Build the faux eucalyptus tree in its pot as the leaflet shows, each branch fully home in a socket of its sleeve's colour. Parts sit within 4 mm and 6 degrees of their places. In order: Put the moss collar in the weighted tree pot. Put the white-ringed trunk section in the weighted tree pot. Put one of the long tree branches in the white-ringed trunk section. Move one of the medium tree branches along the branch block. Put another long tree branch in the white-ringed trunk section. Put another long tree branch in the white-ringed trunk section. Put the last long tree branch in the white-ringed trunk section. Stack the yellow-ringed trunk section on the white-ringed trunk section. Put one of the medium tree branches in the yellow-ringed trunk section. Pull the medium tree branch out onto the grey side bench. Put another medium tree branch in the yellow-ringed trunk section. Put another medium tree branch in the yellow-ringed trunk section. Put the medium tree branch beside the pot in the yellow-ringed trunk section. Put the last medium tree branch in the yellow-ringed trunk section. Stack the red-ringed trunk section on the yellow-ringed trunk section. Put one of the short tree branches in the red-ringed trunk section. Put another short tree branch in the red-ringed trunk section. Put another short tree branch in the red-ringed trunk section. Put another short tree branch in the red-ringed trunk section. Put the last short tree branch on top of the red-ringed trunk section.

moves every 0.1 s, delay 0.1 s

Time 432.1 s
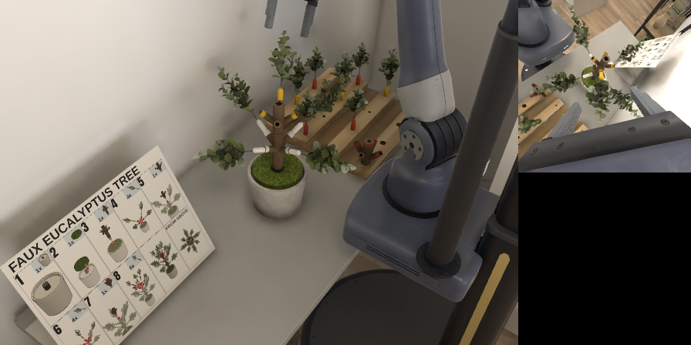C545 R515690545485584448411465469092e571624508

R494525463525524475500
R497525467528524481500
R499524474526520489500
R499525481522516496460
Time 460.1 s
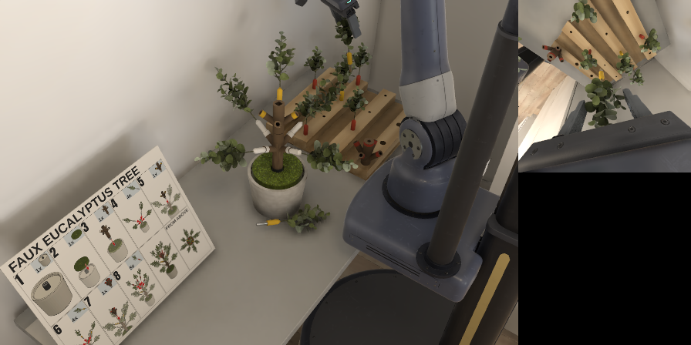C545 R555706581539591513451509587068e574623506

R479460453500490494500
R482461452501490494500
R485464451502489494500
R486466450502489494500
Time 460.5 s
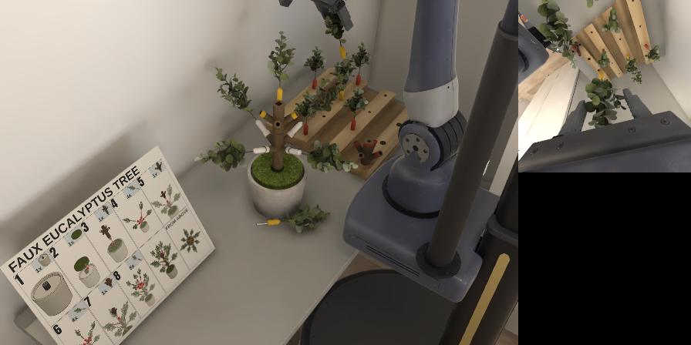C545 R546689560544587522439512578068e579619490

R487473450502489494500
R486479453503489494500
R484485454505488493500
R482491456506487494500
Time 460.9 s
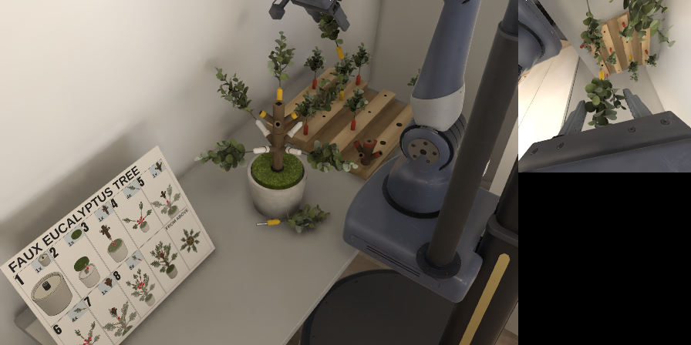C545 R540680539547581535427514567068e586617481

R479496456507486494500
R476500456508486495500
R474507457509485496500
R471512454510484497500
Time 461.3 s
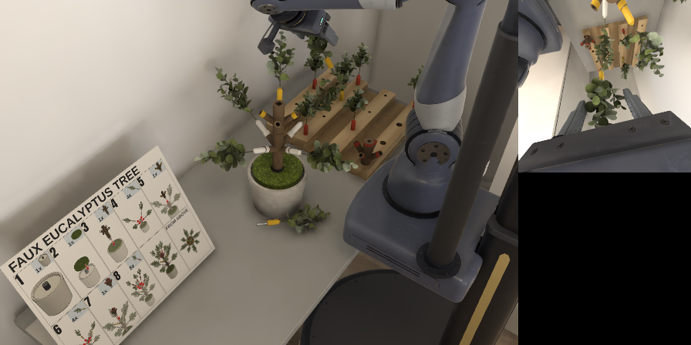C545 R531679522545573552417513554068e586617480

R470516451511482498500
R470518449511481499500
R475520447511481501500
R479520445511481502500
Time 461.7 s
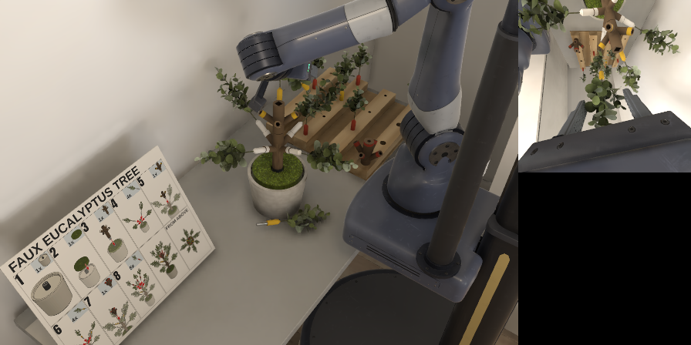C545 R517687498526559576404507528068e576618475

R486517450509483503500
R491515455508485504500
R495512468505488503500
R497508478503492502500
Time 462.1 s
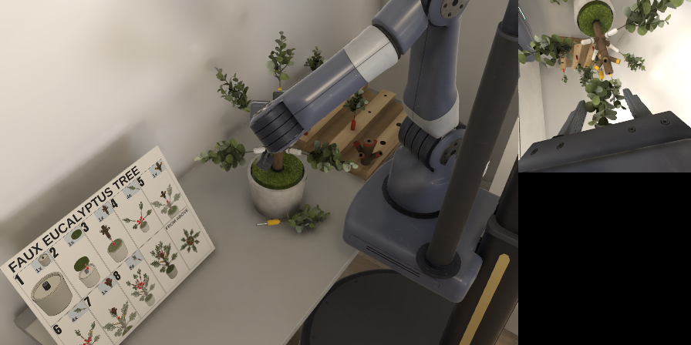C545 R512693478505550587400501506068e570620466

R499504489502496501500
R500502496
R500501499500499500500
hold
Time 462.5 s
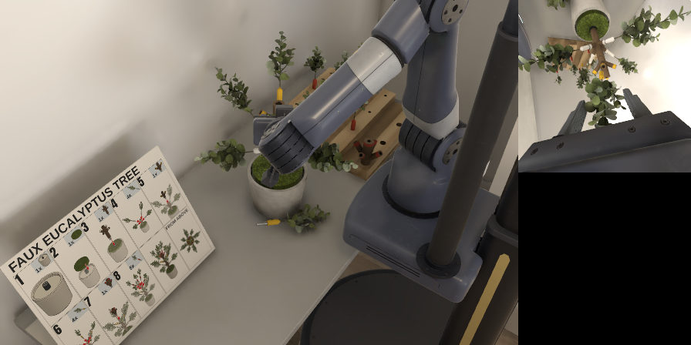C545 R511694475502548588400500502068e569621464

R501500501
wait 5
R501500502
R501500503
hold
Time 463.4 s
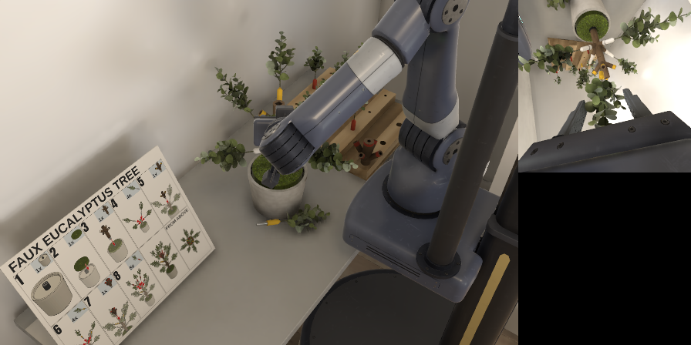C545 R512694475501548588400500501068e570621465

hold
hold
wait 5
R496500502500501499500
R492501503500502499500
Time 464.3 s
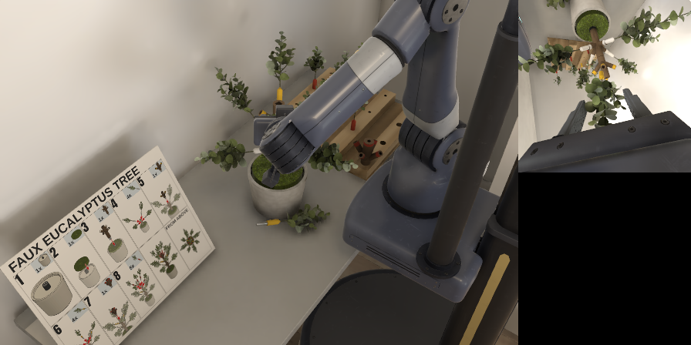C545 R511694476501548588400500502068e570621465

R493502503500502499500
R496501502501501499500
hold
R500500501500500500500
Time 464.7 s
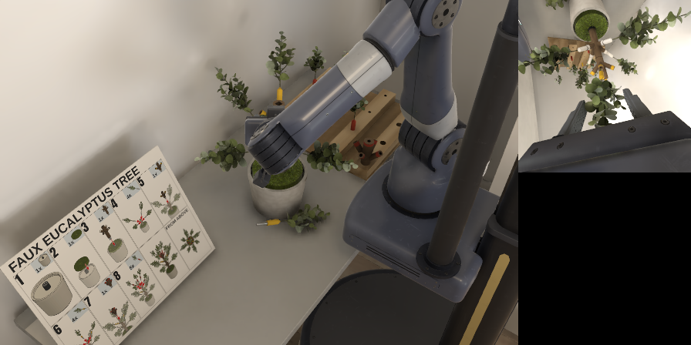C545 R508695476504547588400502504068e566622463

hold
R501499501
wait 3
R501500501
R501502502
